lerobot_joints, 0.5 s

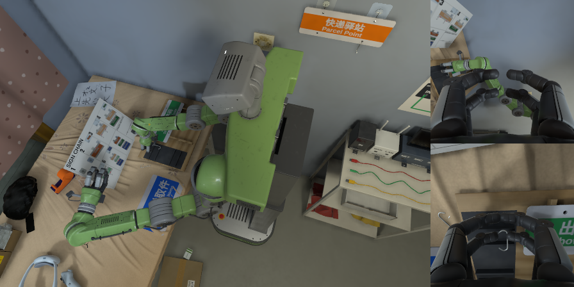R joints -15 27 27 28 153 90 -100, 615 -61 32, 9 1 -100, -3 -100 -1, 0, tips 18 -8 131, 18 4 131, -18 15 131, -18 -15 131. L joints 32 16 61 24 148 -145 145, 577 231 437, 19 -98 -7, -22 -11 97, 11, tips 18 14 131, 18 -13 131, -18 -13 131, -18 14 131. Torso joints 754. Base. Camera -43 409 1416, 19 -38 -90, -95 -31 -7
{"right_j1.pos": -14.6, "right_j2.pos": 26.5, "right_j3.pos": 26.7, "right_j4.pos": 27.6, "right_j5.pos": 152.5, "right_j6.pos": 90.1, "right_j7.pos": -100.1, "right_grip.pos": 0, "right_thumb_x.pos": 18.4, "right_thumb_y.pos": -8.4, "right_thumb_z.pos": 130.5, "right_index_x.pos": 18.4, "right_index_y.pos": 4.4, "right_index_z.pos": 130.6, "right_middle_x.pos": -18.4, "right_middle_y.pos": 14.8, "right_middle_z.pos": 131.0, "right_ring_x.pos": -18.4, "right_ring_y.pos": -14.8, "right_ring_z.pos": 130.7, "left_j1.pos": 32.0, "left_j2.pos": 16.3, "left_j3.pos": 61.5, "left_j4.pos": 24.1, "left_j5.pos": 148.1, "left_j6.pos": -145.1, "left_j7.pos": 145.1, "left_grip.pos": 8, "left_thumb_x.pos": 18.4, "left_thumb_y.pos": 13.7, "left_thumb_z.pos": 130.6, "left_index_x.pos": 18.4, "left_index_y.pos": -12.9, "left_index_z.pos": 130.7, "left_middle_x.pos": -18.4, "left_middle_y.pos": -12.9, "left_middle_z.pos": 130.6, "left_ring_x.pos": -18.4, "left_ring_y.pos": 13.8, "left_ring_z.pos": 130.9, "t1.pos": 754.4, "forward.pos": 0.0, "left.pos": 0.0, "turn_left.pos": 0.0}

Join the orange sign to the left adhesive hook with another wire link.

{"right_j1.pos": -14.7, "right_j2.pos": 23.8, "right_j3.pos": 31.2, "right_j4.pos": 29.2, "right_j5.pos": 150.6, "right_j6.pos": 94.6, "right_j7.pos": -101.9, "right_grip.pos": 0, "right_thumb_x.pos": 18.4, "right_thumb_y.pos": -6.8, "right_thumb_z.pos": 129.5, "right_index_x.pos": 18.4, "right_index_y.pos": 1.6, "right_index_z.pos": 129.0, "right_middle_x.pos": -18.4, "right_middle_y.pos": 10.9, "right_middle_z.pos": 129.3, "right_ring_x.pos": -18.4, "right_ring_y.pos": -10.2, "right_ring_z.pos": 129.2, "left_j1.pos": 32.0, "left_j2.pos": 16.3, "left_j3.pos": 61.5, "left_j4.pos": 24.2, "left_j5.pos": 148.1, "left_j6.pos": -145.1, "left_j7.pos": 145.1, "left_grip.pos": 8, "left_thumb_x.pos": 18.4, "left_thumb_y.pos": 13.7, "left_thumb_z.pos": 130.6, "left_index_x.pos": 18.4, "left_index_y.pos": -13.5, "left_index_z.pos": 130.8, "left_middle_x.pos": -18.4, "left_middle_y.pos": -13.3, "left_middle_z.pos": 130.7, "left_ring_x.pos": -18.4, "left_ring_y.pos": 13.3, "left_ring_z.pos": 130.9, "t1.pos": 754.4, "forward.pos": 0.1, "left.pos": 0.0, "turn_left.pos": 0.0}
